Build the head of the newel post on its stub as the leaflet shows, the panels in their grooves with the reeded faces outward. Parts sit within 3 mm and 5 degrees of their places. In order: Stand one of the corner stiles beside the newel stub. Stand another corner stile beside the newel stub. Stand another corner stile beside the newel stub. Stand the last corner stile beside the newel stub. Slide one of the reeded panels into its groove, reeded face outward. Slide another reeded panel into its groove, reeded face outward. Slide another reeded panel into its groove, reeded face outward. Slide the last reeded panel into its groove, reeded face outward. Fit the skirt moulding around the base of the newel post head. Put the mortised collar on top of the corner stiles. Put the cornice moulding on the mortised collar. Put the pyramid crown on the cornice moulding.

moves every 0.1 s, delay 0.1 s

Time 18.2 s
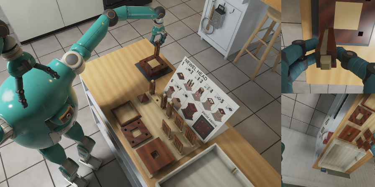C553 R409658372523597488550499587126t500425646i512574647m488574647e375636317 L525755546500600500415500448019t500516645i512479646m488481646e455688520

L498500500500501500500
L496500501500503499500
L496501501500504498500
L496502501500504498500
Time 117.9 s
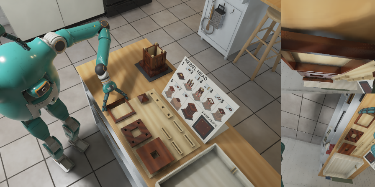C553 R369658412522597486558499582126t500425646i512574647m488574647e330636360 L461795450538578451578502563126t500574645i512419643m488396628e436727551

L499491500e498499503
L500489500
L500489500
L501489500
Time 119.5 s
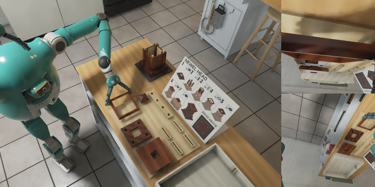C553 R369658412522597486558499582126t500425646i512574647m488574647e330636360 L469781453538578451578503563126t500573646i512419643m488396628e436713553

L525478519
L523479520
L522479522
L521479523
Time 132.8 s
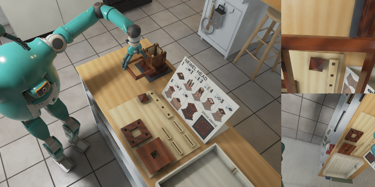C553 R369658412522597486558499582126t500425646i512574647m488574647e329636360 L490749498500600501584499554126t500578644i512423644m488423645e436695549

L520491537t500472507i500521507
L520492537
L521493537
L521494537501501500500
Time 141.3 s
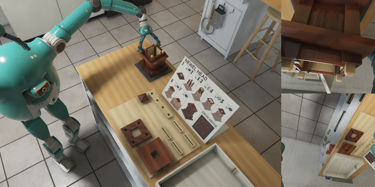C553 R369658412522597486558499582126t500425646i512574647m488574647e329636360 L515760543530581450584503554126t500567647i512428647m488397628e429688553

L502500501i499514504
Li499514504
Li499514504
Li499514504
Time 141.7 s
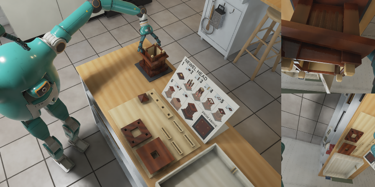C553 R369658412522597486558499582126t500425646i512574647m488574647e329636360 L515760543530581450584503554126t500567647i512428647m488397628e429689554

Lt500504498i500501500
hold
Lt500503499
hold
Lt500501500
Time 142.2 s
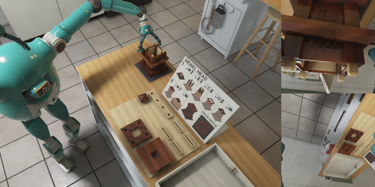C553 R369658412522597486558499582126t500425646i512574647m488574647e329636360 L515760543530581450584503554126t500570646i512429646m488397628e429689554

hold
hold
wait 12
L497500500t500519490i500482490m500513508e498498502
Re502501499 L495499499e495494502
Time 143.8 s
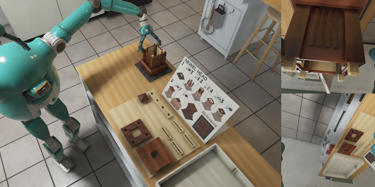C553 R369658412522597486558499582126t500425646i512574647m488574647e329636360 L515760543530581450584503554126t500571646i512429647m488397628e429689554

L496489499i500485492m500512507e493492502
L498478498
L498463494501500500500m500502501
L496463485502500501500
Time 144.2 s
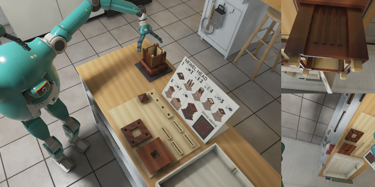C553 R370658412521597486558499582126t500425646i512574647m488574647e330637360 L514756542530581450584503554126t500589636i512412638m488411637e427686554

L493477464504500503500
L491490445506501504500
L490500436507501504500
L490505436507500504500
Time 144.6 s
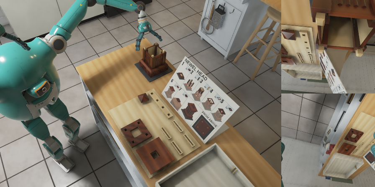C553 R369658412522597486558499582126t500425646i512574647m488574647e330636360 L511746528527585454584502554126t500590636i512411637m488411637e423678553

L489509435507501504500
L489511436507501504500
L489513437507500504500
L490514438507500504500e534555490
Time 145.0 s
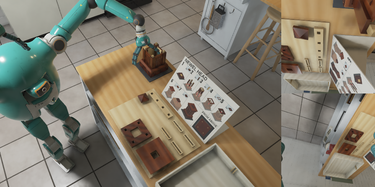C553 R369658412522597486558499582126t500425646i512574647m488574647e330636360 L507749499521591463585502553126t500590636i512411637m488411637e428683552

L492514438507500503500e538552477
L492513436507500503500e538545464
L490517437508500504500
L492513437507500503500
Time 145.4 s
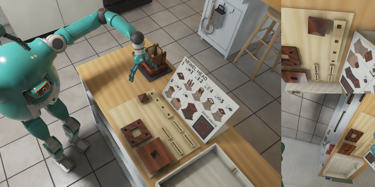C553 R370659412521597486558499582126t500425646i512574647m488574647e330637360 L502757472515595473585502553126t500590636i512411637m488411637e444705543

L490521437507501504500
L490520437507501503500
L490520438507500503500e517513437
Re503502499 L491520439507500503500e512509435
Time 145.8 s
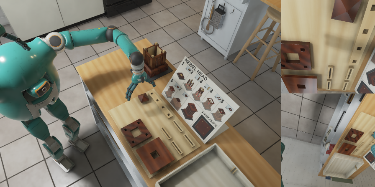C553 R369658412522597486558499582126t500425646i512574647m488574647e329636360 L498764444510598484585500552126t500590636i512411637m488411637e456717518

L491521439506501503500
L490523441506501504500
L492521448505500503500
L493521454505500502500
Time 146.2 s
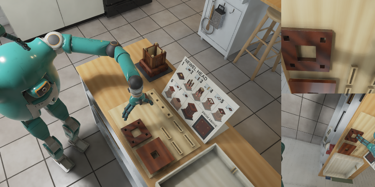C553 R369658412522597486558499582126t500425646i512574647m488574647e330636360 L494773418504600494585500552126t500590636i512411637m488411637e459721489

L494520463504500501500
L496519471502500501500
L498519483
L499517493500501500500
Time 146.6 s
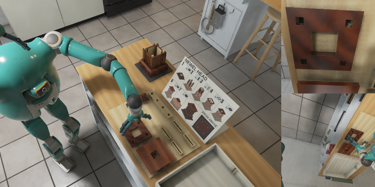C553 R369658412522597486558499582126t500425646i512574647m488574647e330636360 L491782401501600500585500552126t500590636i512411637m488411637e454723466

L500511499
hold
hold
hold
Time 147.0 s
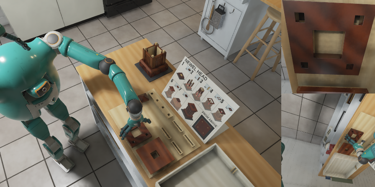C553 R369658412522597486558499582126t500425646i512574647m488574647e330636360 L491787400500600500586499551126t500590636i512411637m488411637e452725464

L501504500t500495503i500506504m500504503
L501508500501499500500
L500510500t500496503i500506504m500504503
L500510499t500498502i500505503m500504503
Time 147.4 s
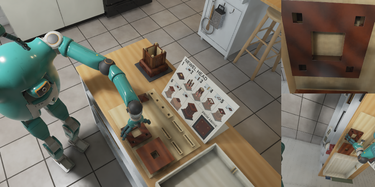C553 R369658412522597486558499582126t500425646i512574647m488574647e330636360 L491789400500600501585499552126t500586638i512416640m488414639e452726463

L501510499t500498502i500505503m500504503
L501509500t500496503i500505503m500505503
L500507500t500495503i500504503m500505503
L500505500t500495503i500504503m500505503
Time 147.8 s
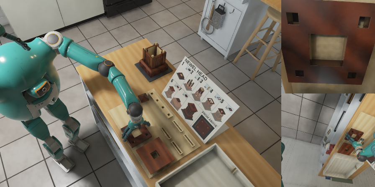C553 R369658412522597486558499582126t500425646i512574647m488574647e330636360 L492793400500600501585499552126t500583641i512421644m488419642e451728462

Lt500495503i500505503m500504503
Li500507501m500505502
Lt500496502i500504501m500506502
Lt500496501i500501500m500506501
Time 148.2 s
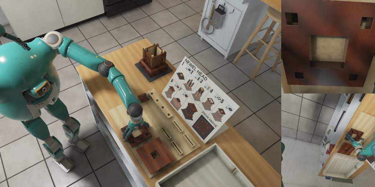C553 R369658412522597486558499582126t500425646i512574647m488574647e330636360 L491794400501600501585499552126t500578644i512427646m488424645e451728462

Lt500496501i500498500m500505501
Lt500501500i500502501m500502501
Lt500491503i500511503m500510503
Lt500479506i500519505m500518505
Lt500470507i500524505m500524505
L500499500t500471507i500522505
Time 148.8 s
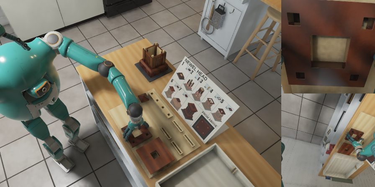C553 R369658412522597486558499582126t500425646i512574647m488574647e330636360 L491794400501600501585499552126t500575645i512429647m488429647e451728462

L500490501t500469507i500524504m500525504
L501480503
L502471511
L504467522
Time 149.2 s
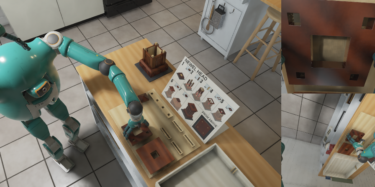C553 R369658412522597486558499582126t500425646i512574647m488574647e330636360 L492788401501600501585499552126t500575645i512430647m488430647e452726463

L508465534
L510466543
L511468550
L511471554
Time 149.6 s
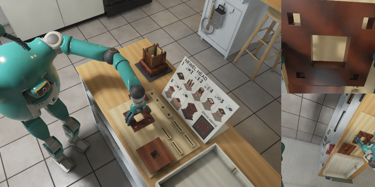C553 R369658412522597486558499582126t500425646i512574647m488574647e330636360 L495774416501600501585499552126t500575645i512430647m488430647e458721478

L512473555
L512474556
L512477556
L513478556
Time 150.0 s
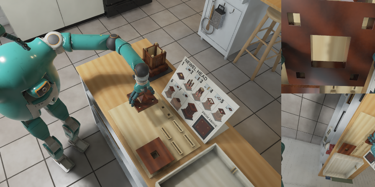C553 R369658412522597486558499582126t500425646i512574647m488574647e330636360 L500762441501600500585499552126t500575645i512430647m488430647e460715500

L513479557
L512479557
L512481557
L513482558
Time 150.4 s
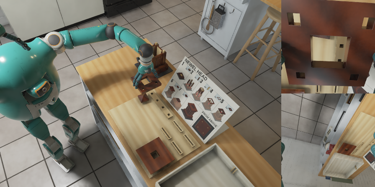C553 R369658412522597486558499582126t500425646i512574647m488574647e330636360 L506753466501600500585499552126t500575645i512430647m488430647e456709518

L513484557
L514484558
L514485558
L513486558
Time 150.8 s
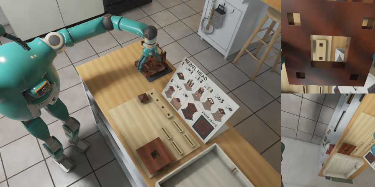C553 R369658412522597486558499582126t500425646i512574647m488574647e330636360 L512746491500600500585500552126t500575645i512430647m488430647e451703530

L513488557
L512491554
L511494549
L510498543
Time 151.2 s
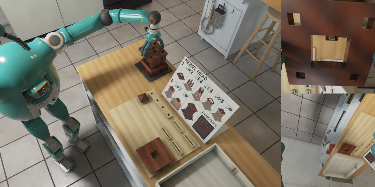C553 R369658412522597486558499582126t500425646i512574647m488574647e330636360 L517741516500600500585500552126t500575645i512430647m488430647e447699536

L509503536
L507508527
L504512515
L501514506
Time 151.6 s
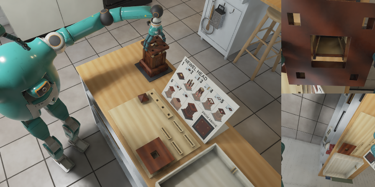C553 R369658412522597486558499582126t500425646i512574647m488574647e330636360 L520744530500600501585500552126t500575645i512430647m488430647e447699537

L500509501
hold
hold
hold
hold
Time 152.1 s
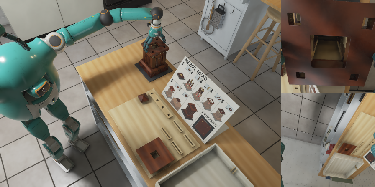C553 R369658412522597486558499582126t500425646i512574647m488574647e330636360 L520747531500600501585499552126t500575645i512430647m488430647e447700538

L499501499500499499500
L499502499
L499503499500499499500
L499504499
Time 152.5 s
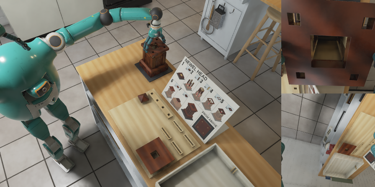C553 R369658412522597486558499582126t500425646i512574647m488574647e330636360 L520748530501600501585498553126t500575645i512430647m488430647e446700538

L499505500
L500505500
L500506500
L500507500
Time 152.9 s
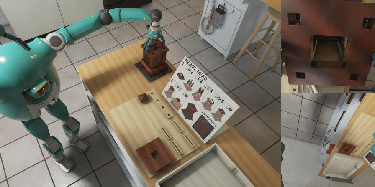C553 R369658412522597486558499582126t500425646i512574647m488574647e330636360 L520750530502600501585498553126t500575645i512430647m488430647e445701540

L500506500
L499506500
hold
hold
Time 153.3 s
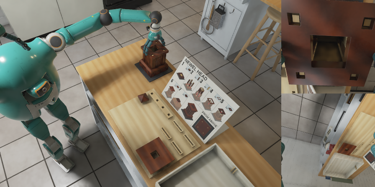C553 R369658412522597486558499582126t500425646i512574647m488574647e330636360 L520753530502600501585498553126t500575645i512430647m488430647e445702540

hold
L501501500t500477506i500517504m500518504
Lt500493503i500506502m500506502
L500501500500500499500t500501500i500499500m500499500
Lt500502499i500498500m500498500
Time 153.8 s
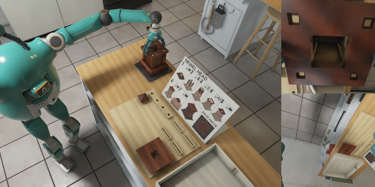C553 R369658412522597486558499582126t500425646i512574647m488574647e330636360 L520753530502600501585498553126t500576645i512430647m488430646e445702540

Lt500502499i500497500m500497500
L500498500t500503498i500496499m500496500
L500488500t500512492i500488493m500488493
L499479498t500519486i500480487m500480487
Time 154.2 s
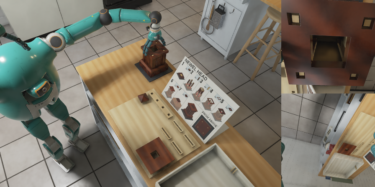C553 R369658412522597486558499582126t500425646i512574647m488574647e330636360 L520752530502600501585497553126t500579643i512425646m488425646e445701541

L496479486t500515489
L492485472500501500500t500507494
L487494457
L484501446500501501500
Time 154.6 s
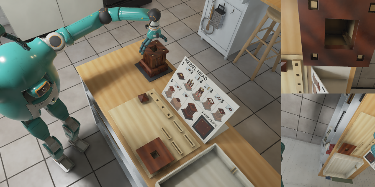C553 R369658412522597486558499582126t500425646i512574647m488574647e330636360 L517745522503600501585497553126t500595632i512407634m488407634e445699540

L482506441
L482507440499502501500
L482509439
L483510439500502501500
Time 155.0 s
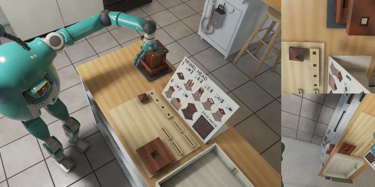C553 R369658412522597486558499582126t500425646i512574647m488574647e330636360 L510747496502600501586498551126t500595632i512406634m488407634e447701537

L483510439
L482510439499501500500
L482511440499501500500
L483511440500502500500
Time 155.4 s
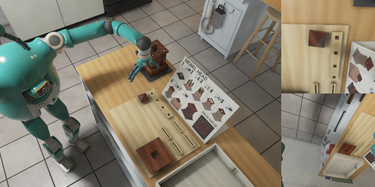C553 R369658412522597486558499582126t500425646i512574647m488574647e330636360 L503752469502600501587498549126t500595632i512406634m488407634e453706527

L483512439500502501500
L483512439
L483512441499501500500
L483512441499502500500
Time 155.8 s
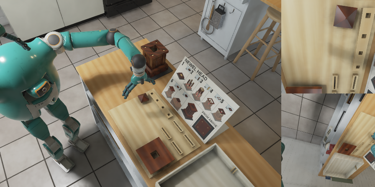C553 R369658412522597486558499582126t500425646i512574647m488574647e330636360 L495757443501600501588499548126t500595632i512406634m488407634e459712509

L483513442500502500500
L484513444
L486512449499501500500
L488510456499501500500
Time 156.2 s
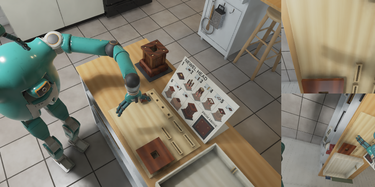C553 R369658412522597486558499582126t500425646i512574647m488574647e330636360 L488763418501600501589499546126t500595632i512406634m488407634e459716488

L489509463
L491508469500501500500
L493507476
L495506483
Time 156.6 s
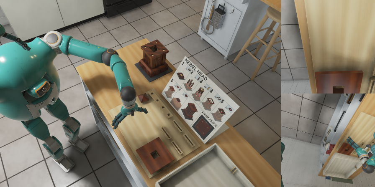C553 R369658412522597486558499582126t500425646i512574647m488574647e330636360 L484767402500600501590499544126t500595632i512406634m488407634e457717472

L498503491
hold
hold
hold
B503499501
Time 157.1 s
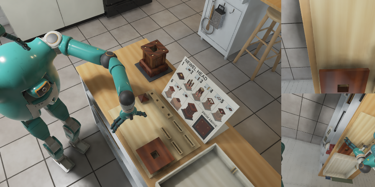C553 R369658412522597486558499582126t500425646i512574647m488574647e330636360 L483768399501600501590499544126t500595632i512406634m488407634e455718467

B512495503
L500501499 B524489505
B535483508
B545479511
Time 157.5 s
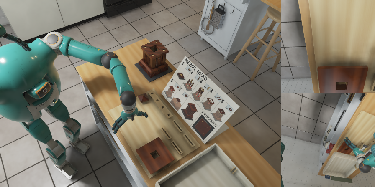C553 R372658409522596485557499582126t500425646i512574647m488574647e333636356 L485767396501600500589499545126t500595632i512406634m488407634e458718464

B552477512
B555475513
B555475513
B553476513
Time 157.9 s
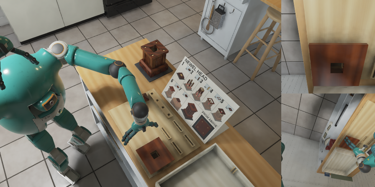C553 R386658388522597487554499584126t500425646i512574647m488574647e349636335 L500768380501600501588499548126t500595632i512406634m488407634e470718448

B547479511
B539482509
B528487507
B516492504
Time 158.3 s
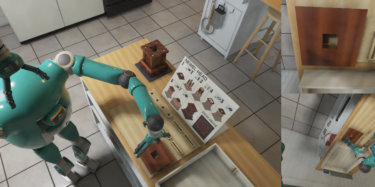C553 R401658370522597488551499586126t500425646i512574647m488574647e365636316 L515768366500600501586499551126t500595632i512406634m488407634e482718433

hold
hold
hold
hold
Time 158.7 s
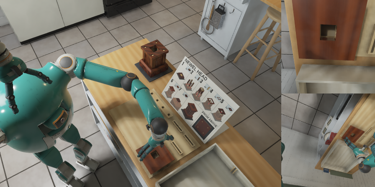C553 R403658367523597488551499586126t500425646i512574647m488574647e368636312 L517768364500600501586499552126t500595632i512406634m488407634e484718430

hold
hold
hold
hold
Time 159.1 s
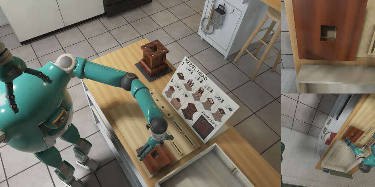C553 R403658367523597488551499586126t500425646i512574647m488574647e368636312 L517768364500600501586499552126t500595632i512406634m488407634e484718430

hold
hold
L500511500
L500522501
